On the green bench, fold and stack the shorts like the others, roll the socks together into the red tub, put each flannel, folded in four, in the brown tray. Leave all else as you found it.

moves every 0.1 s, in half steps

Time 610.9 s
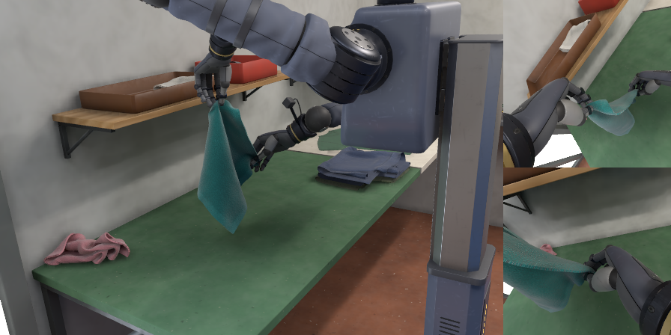C519 R496609571440567456440500580000t515552619i523557625m504557625r487551622l472553609e604575619 L478558547500600500552500415000t517454621i522440627m505441627r487450622l472448610e466491451

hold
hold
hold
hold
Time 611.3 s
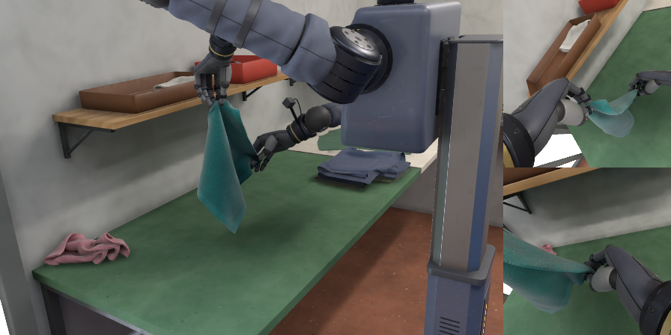C519 R496609571440567456440500580000t515552619i523557625m504557625r487551622l472553609e604575619 L478558547500600500552500415000t517454621i522440627m505441627r487450622l472448610e466491451

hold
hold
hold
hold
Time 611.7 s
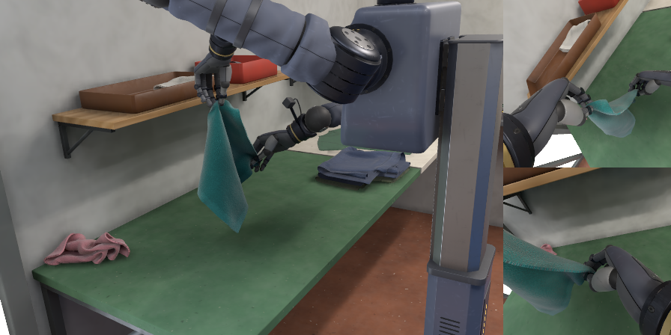C519 R496609571440567456440500580000t515552619i523557625m504557625r487551622l472553609e604575619 L478558547500600500552500415000t517454621i522440627m505441627r487450622l472448610e466491451

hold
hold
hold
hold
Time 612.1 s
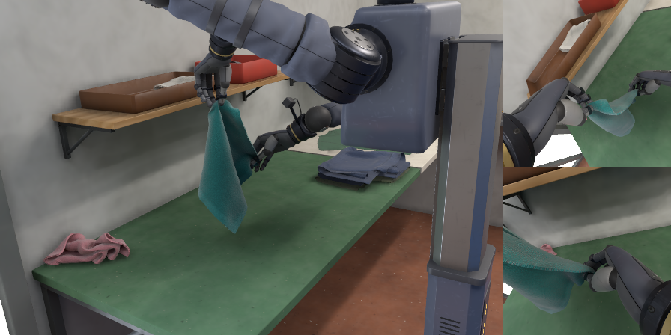C519 R496609571440567456440500580000t515552619i523557625m504557625r487551622l472553609e604575619 L478558547500600500552500415000t517454621i522440627m505441627r487450622l472448610e466491451

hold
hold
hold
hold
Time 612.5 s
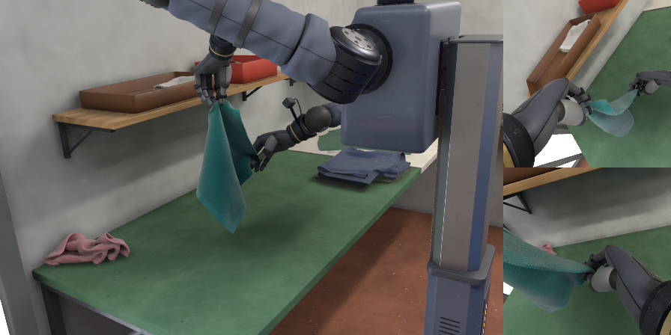C519 R496609571440567456440500580000t515552619i523557625m504557625r487551622l472553609e604575619 L478558547500600500552500415000t517454621i522440627m505441627r487450622l472448610e466491451

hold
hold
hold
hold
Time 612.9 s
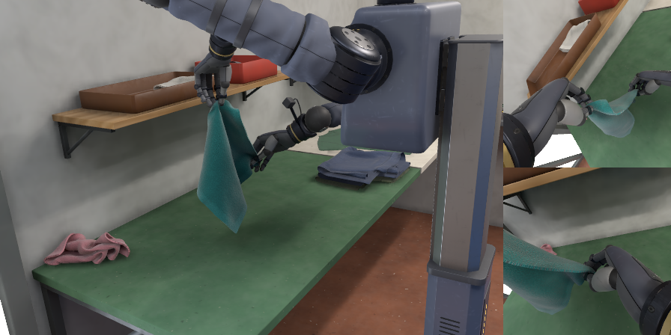C519 R496609571440567456440500580000t515552619i523557625m504557625r487551622l472553609e604575619 L478558547500600500552500415000t517454621i522440627m505441627r487450622l472448610e466491451

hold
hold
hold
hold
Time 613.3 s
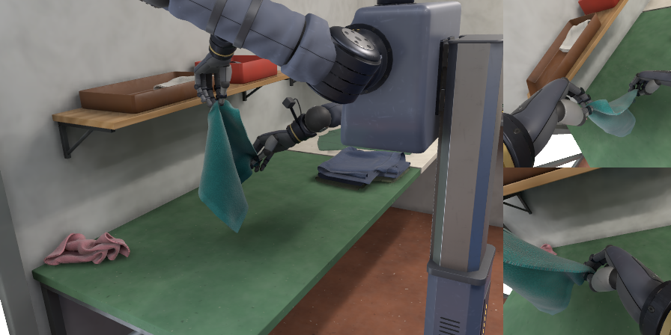C519 R496609571440567456440500580000t515552619i523557625m504557625r487551622l472553609e604575619 L478558547500600500552500415000t517454621i522440627m505441627r487450622l472448610e466491451

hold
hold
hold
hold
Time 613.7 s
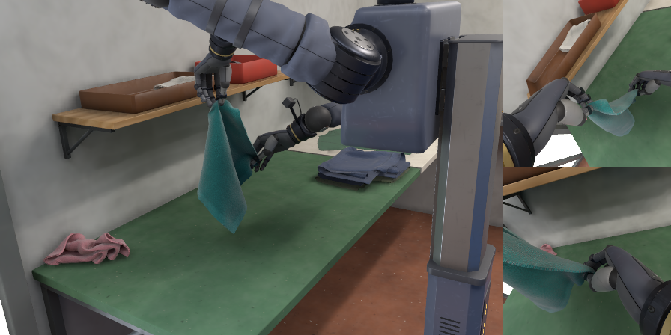C519 R496609571440567456440500580000t515552619i523557625m504557625r487551622l472553609e604575619 L478558547500600500552500415000t517454621i522440627m505441627r487450622l472448610e466491451

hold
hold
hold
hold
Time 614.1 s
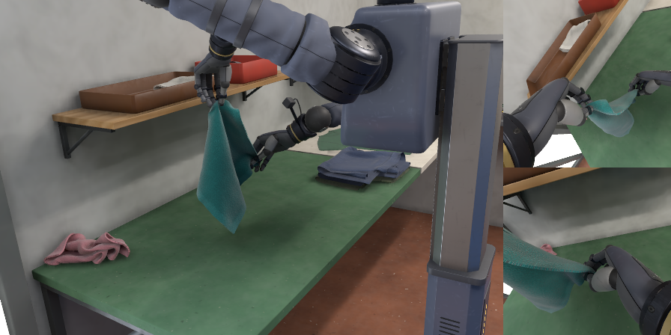C519 R496609571440567456440500580000t515552619i523557625m504557625r487551622l472553609e604575619 L478558547500600500552500415000t517454621i522440627m505441627r487450622l472448610e466491451

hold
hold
R506494508505496495500 L500508492500498500500
R513484513508490490500 L500514484500496500500
